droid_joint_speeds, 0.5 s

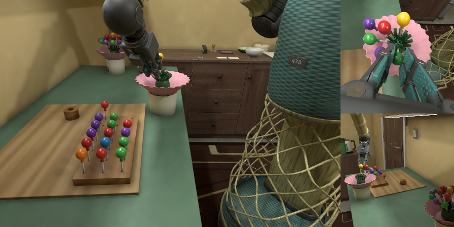R joints 136 12 25 102 -39 -90 1, 620 -212 189, -54 -47 -70, -64 77 -3, 20. Torso joints 614. Camera 917 392 380, -46 -76 -46, -86 51 2

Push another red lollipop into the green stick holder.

[0.00, -0.01, 0.01, -0.02, 0.01, -0.02, -0.01, 0.69, 0.000]
